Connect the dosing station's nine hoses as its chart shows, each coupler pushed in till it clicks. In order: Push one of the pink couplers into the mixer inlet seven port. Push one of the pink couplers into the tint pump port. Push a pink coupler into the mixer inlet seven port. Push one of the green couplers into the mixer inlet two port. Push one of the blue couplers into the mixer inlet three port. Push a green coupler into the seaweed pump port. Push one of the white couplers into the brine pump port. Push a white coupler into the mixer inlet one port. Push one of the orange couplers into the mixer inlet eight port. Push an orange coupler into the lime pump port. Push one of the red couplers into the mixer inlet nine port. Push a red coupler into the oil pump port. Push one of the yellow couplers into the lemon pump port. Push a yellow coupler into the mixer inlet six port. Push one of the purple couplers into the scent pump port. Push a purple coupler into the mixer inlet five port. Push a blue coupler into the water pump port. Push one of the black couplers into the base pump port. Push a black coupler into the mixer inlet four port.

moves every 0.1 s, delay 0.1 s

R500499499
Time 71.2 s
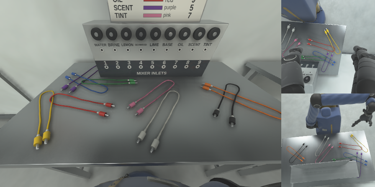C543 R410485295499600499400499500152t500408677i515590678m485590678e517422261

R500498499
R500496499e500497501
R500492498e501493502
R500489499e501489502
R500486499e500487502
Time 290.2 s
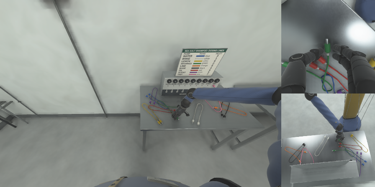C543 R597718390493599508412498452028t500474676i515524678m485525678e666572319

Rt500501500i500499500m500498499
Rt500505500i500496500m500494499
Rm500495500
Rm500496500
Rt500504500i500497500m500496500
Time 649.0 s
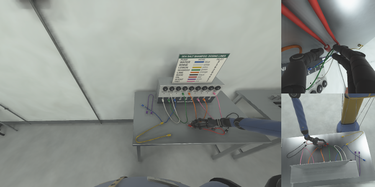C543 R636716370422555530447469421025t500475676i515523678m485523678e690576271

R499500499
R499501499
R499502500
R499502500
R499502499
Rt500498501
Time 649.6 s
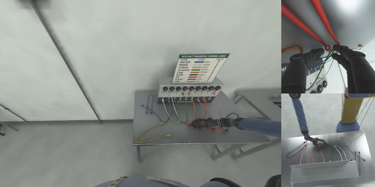C543 R637717371422555530447469421023t500477676i515523678m485523678e689577271

Rt500497502
Rt500496502
hold
R499502497t500495502
R500502496t500501502i500495500m500496500
Rt500503501i500494500m500495500
Rt500505500i500494500m500495500
Rt500506500i500494500m500495500
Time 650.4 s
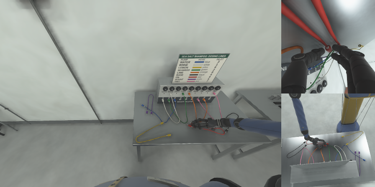C543 R637717371422555531447470420018t500479677i515520678m485520678e690577271

Rt500505500i500494500m500495500
Rt500499500i500499500m500495500
Rm500495500
Rm500495500
R499501497m500495500
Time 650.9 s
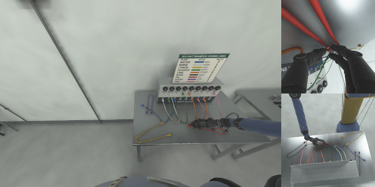C543 R637717370422555530447469421010t500482677i515517679m485513678e689577271

Rt500501500i500499500m500498500
Rt500510496i500492497m500494497
Rt500519491i500484493m500487493
R499501498t500523488i500479491m500484491
Rt500516493i500482493m500491496
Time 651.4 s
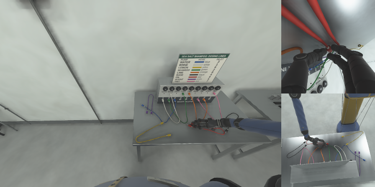C543 R637717370422555530447469421002t500486675i515517678m485505675e689577271

Rt500517492i500478491m500494497
Rt500520490m500493497
R499500498t500521489m500492496
R499496498i500477490
R499490498
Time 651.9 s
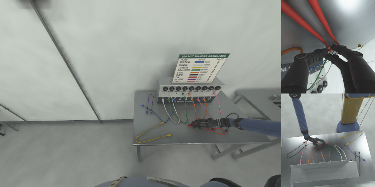C543 R637717370422555530447469421000t500488674i515518678m485499673e689577271

R499481498t500519491i500478491m500494497
R499476498t500513494i500483493m500498499
R500477499t500508497i500487496m500502501
R499482500t500507497i500488496m500503501
R499489499
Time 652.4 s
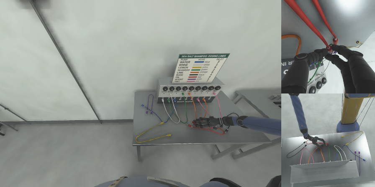C543 R637708370423556530447469421000t500488675i515518679m485501674e692571265

Rt500508497m500500501
hold
hold
hold
R502493501500504500500
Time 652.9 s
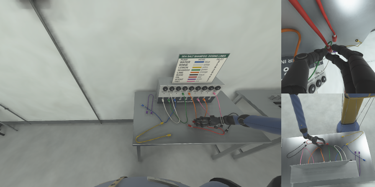C543 R637707370422555530447469421000t500487675i515518679m485501675e692571265

R506488504500509499500
R513481508500514498500
R518476511500518498500
R521474514500519498500
R523474517500519498500t500512495i500484495m500497499
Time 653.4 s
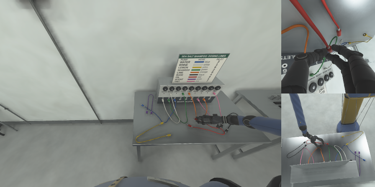C543 R642700374431557544433470433000t500487675i515518679m485501675e694567255

R524474520499519498500t500511495i500485495m500498499
R526477520499519498500t500509496i500486495m500500499
R528481522499519498500t500511495i500484494m500498499
R530485523499519498500t500514494i500482493m500496498
R531489525499519498500t500516492i500480492m500494497
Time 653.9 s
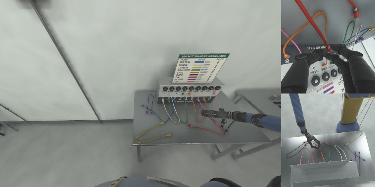C543 R657688386452560564412471461000t500488675i515519679m485501674e696562246

R533494527499519498500t500518491i500478491m500492496
R534498529499519498500t500520489i500476490m500491495
R533500529499518498500t500521489i500475489m500491495
R533503528499517498500i500474489m500491495e497506523
R533505527498516498500t500521489
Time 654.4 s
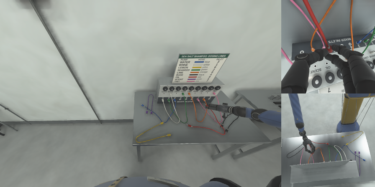C543 R679686402479563575404473497000t500489674i515519679m485499673e695563252

R533506527499514498500
R530509524499512498500
R528512521499509499500
R525514519499506499500
R523514517500505499500
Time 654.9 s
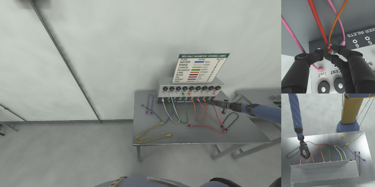C543 R695691415495565576405474516000t500489674i515519679m485499673e693567262

R521513516500504499500
R519512514
R518511513t500519490i500476490m500493496e490511526
R513508510500501499500t500517492i500478491m500494497
R509504507t500511495i500483494m500498500
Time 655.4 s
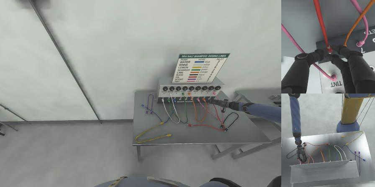C543 R708700424500565576406475521000t500489674i515519679m485499673e688573276

R504502502t500507497i500486495m500501501
Rt500508497
Ri500485495
R499498499
hold
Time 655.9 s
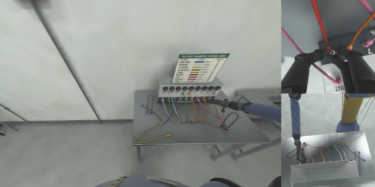C543 R710701426501566576406475522000t500488675i515519679m485501675e688574277

hold
hold
hold
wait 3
R499497501
R498497503
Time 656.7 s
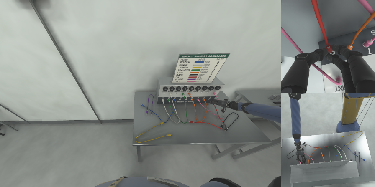C543 R710701426501566576406476522000t500488675i515519680m485501675e688574277

R497497504499499500500
R497497504
R498496504499499500500
R498496503
R498496503499500500500
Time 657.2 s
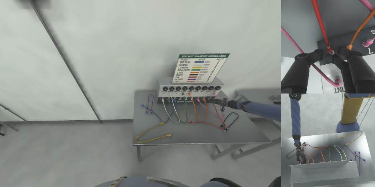C543 R709701428500567575405476521000t500488675i515519680m485501675e687574279

R498497504
R498497504t500511495i500484494m500498499
R498497504t500513494i500482493m500496498
R499497504t500516492i500480492m500494497
R499497504t500518491i500478491m500493496
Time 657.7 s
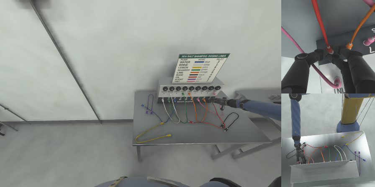C543 R709701431500567574405476522000t500488675i515519679m485500674e686575281

R499497504t500520490i500476490m500491496
R498497504t500522488i500474489m500490495
R498498504t500521489i500475489m500491495
R499498503
R499497503t500522488i500474489m500490495
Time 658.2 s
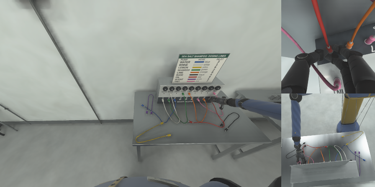C543 R709701433499567574405476522000t500489675i515519679m485499674e685576283

R499497504
R499497505
R499498504500500500500
hold
hold
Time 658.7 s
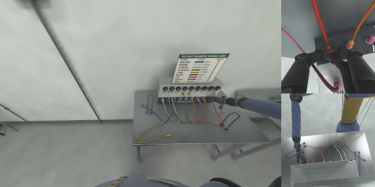C543 R709701434499568574405475521000t500489675i515519679m485498674e685576284

hold
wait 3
Rt500520490i500476490m500493496
R499498500t500509495i500485494m500504500
R499498499t500494500i500498497m500517503
R499498498t500488502i500503499m500518504
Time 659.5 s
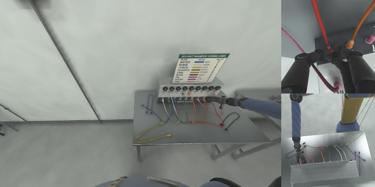C543 R709701434499567574405475521000t500489675i515519679m485501674e685576284

R499498497501500500500t500488502i500503499m500518504
R498499495502501500500t500490502i500504500m500511502
R498499494504502500500t500493501i500501500m500509502
R498500494505502500500
R498500494504502500500t500498500m500501500
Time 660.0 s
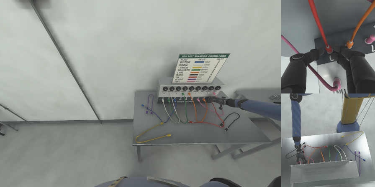C543 R708701432501565576406475522025t500474677i515522678m485521678e686577281

R497499494504502500500t500501500
R497499495504502500500
Rt500502500
Rt500502500
R499498499t500502500
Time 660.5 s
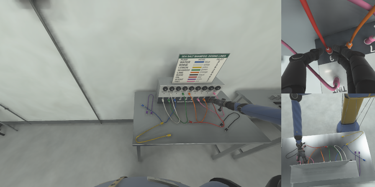C543 R708701431503560580407473524024t500475677i515521678m485522678e686578279

Rt500506500i500495500m500495500
hold
Rt500506500i500495500m500495500
Rt500506500i500495500m500495500
Rt500506500i500495500m500495500
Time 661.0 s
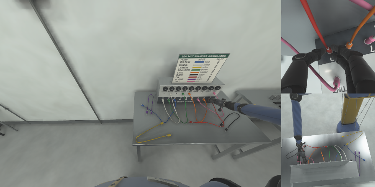C543 R708701431503560580407473524012t500481677i515517678m485517678e686578279

Rt500506500i500495500m500495500
Rt500506500i500495500m500495500
Rt500500499i500495500m500495500
Ri500500499m500495500
Rt500508497i500495498m500496498
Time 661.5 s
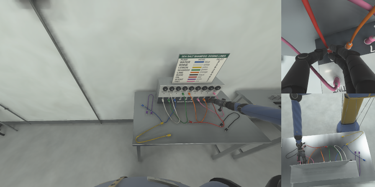C543 R708701431503560580407473524002t500485677i515511679m485510679e686578279

hold
hold
R499498501t500507498m500499499
R498498503t500507497i500494497m500498499
R498498505t500507497i500493497
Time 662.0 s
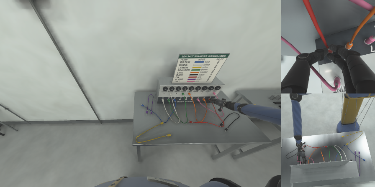C543 R708701431503560580407473524000t500490676i515512679m485507676e686578279

R498498506t500508497i500492497m500498499
R497497507
R497497509t500509496i500490496m500497499
R497497511
R497497512t500504499i500494498m500501501
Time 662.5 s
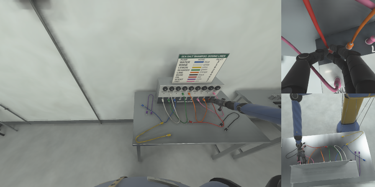C543 R708702432503561579407474524000t500491676i515513678m485505676e686578281

R497497512
hold
hold
hold
R496498510
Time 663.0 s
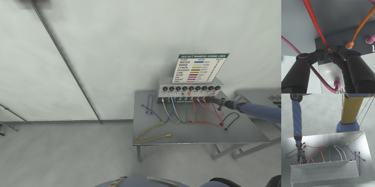C543 R708701434503561579407474524000t500490676i515513678m485506677e686579282

hold
R496498510
R496498511
hold
R496498512
hold
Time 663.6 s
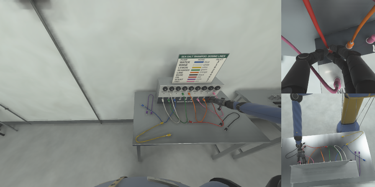C543 R708701434503561579407474524000t500490676i515513678m485506677e685579283

hold
R496498507t500503499i500495498m500502500
R496498503t500496500i500501499m500508501
R497498501t500488501i500508500m500515502
R497498500t500485501i500512500m500517501
R497498498t500486501i500512501m500512501
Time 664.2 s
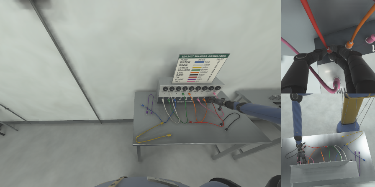C543 R708701433503560580407473524010t500483676i515516678m485516678e686579281

R498498495t500490500i500506500
R499496492t500494500m500505501
R499495489m500502500e501499500
R500494485
R500492480t500501500
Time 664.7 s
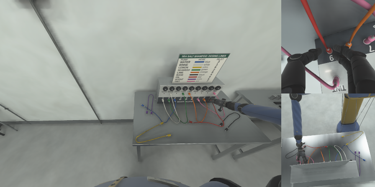C543 R708700430503560580407473524032t500470676i515525678m485525678e687577279

R500488470500497500500
R499484463500495500500t500502500
R497480457500494500500t500502500m500499500
R493478455500492501500
R488477455500490501500t500502500
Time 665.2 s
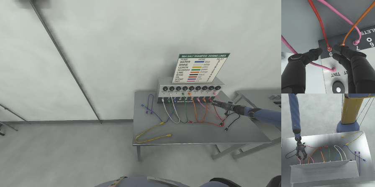C543 R707693411498560580405474518029t500472676i515525678m485525678e692569263

R484476456500489501500t500503500i500496500m500496500
R480475457500487501500t500504500m500495500
R477475457500486501500t500504500i500495500m500495500
R475476457500486501500t500504500i500495500m500495500
R474476458500486501500t500504500i500495500m500495500
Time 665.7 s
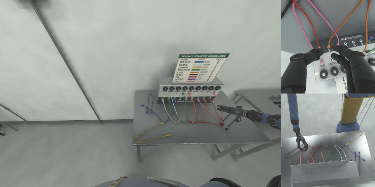C543 R696681388481561577404474497020t500477676i515520678m485520678e696559239

R471478460500485501500t500504500i500495500m500495500
R466481462500483502500t500504500i500495500m500495500e500491475
R461487465500481502500t500504500i500495500m500495500e500495481
R458492469500480501500t500504500i500495500m500495500
R456498475499480501500t500504500i500495500m500495500
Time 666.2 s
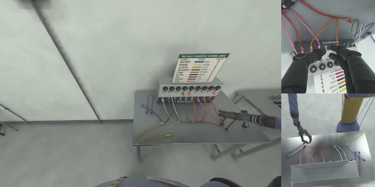C543 R676672367457560568410473467005t500484676i515512678m485512678e696551221

R454503482499480501500t500504500i500495500m500495500
R453510490499480501500t500504500i500496500
R453516497499480501500t500504500i500497500
R456523506499481501500t500504500
R459528514499483501500t500505498i500495498m500495498
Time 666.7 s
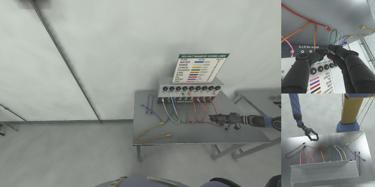C543 R652680363436560548427472438000t500490676i515507678m485507678e696555233

R463530521499484501500t500513494i500488495m500488495
R467531523499485500500t500521488i500482491m500482491
R470533521500486500500t500516492i500487494m500487494
R474533518500486500500t500509496i500493497m500493497e487525558
R484527511500488499500t500503499i500498499m500498499
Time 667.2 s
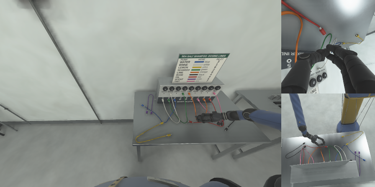C543 R634699373424559527448470420000t500494675i515503677m485503677e692570262

R494518505500491499500t500500499i500501500m500501500
R498509499t500496500i500505500m500505500
R499501499t500488501i500513501m500513501
R499498499500500499500t500483502i500517501m500517501
R499498499i500516501m500516501
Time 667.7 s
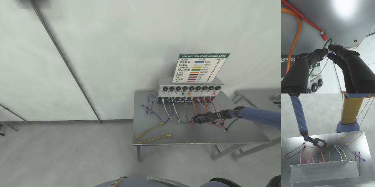C543 R633704374423560521454470416003t500485676i515511677m485511678e690573269

hold
Ri500504500m500504500
hold
hold
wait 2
R499505499500500501500t500501500
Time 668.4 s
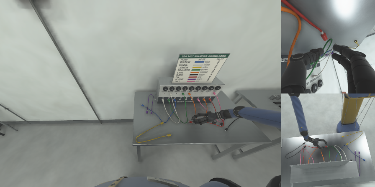C543 R633704375423560521454470416026t500475677i515523678m485523678e690573270

R499512500501499503500
R499516500501499503500
R500518500501499503500
R499516500
R499513499500500501500
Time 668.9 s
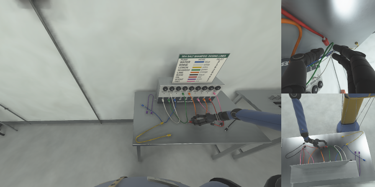C543 R633711375420557520457469415025t500476677i515523678m485523678e688578274

R499508499500500501500
R499505498
hold
hold
hold
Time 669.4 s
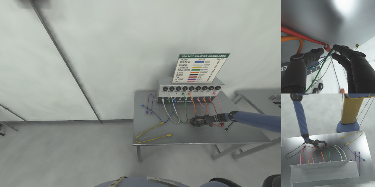C543 R633716375419555520458469415025t500476677i515523678m485523678e687581276

R500500500
R500502500
R499503500
R499502499
Rt500498500
hold
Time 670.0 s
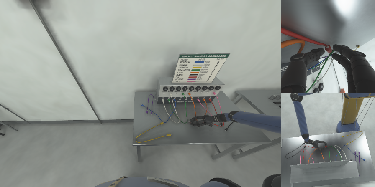C543 R634717376419555520458469415023t500477676i515523678m485523678e687582277

hold
Rt500497501
hold
Rt500496501
R500501497t500501501i500496500m500496500
Rt500503501m500495500
Ri500496500m500495500
Rt500504500i500495500m500495500
Rt500504500m500495500
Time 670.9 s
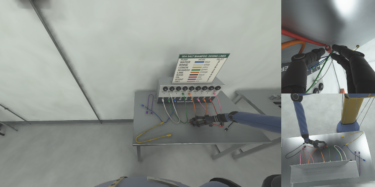C543 R634717376419555520458469415017t500480676i515520678m485519678e687582277

Rt500504500i500495500m500495500
Rt500499500i500501500m500495500
Ri500501500m500495500
Rt500501500i500499500m500499500
Rt500510497i500491497m500494497
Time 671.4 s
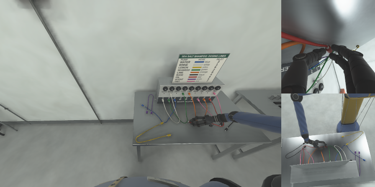C543 R634717375419555520458469415010t500482676i515518678m485513678e686582277

Rt500519492i500483494m500487494
Rt500526487i500477491m500482491
Rt500522489i500478491m500487494
Rt500517492i500480492m500495498
Rt500518491i500478491m500495498
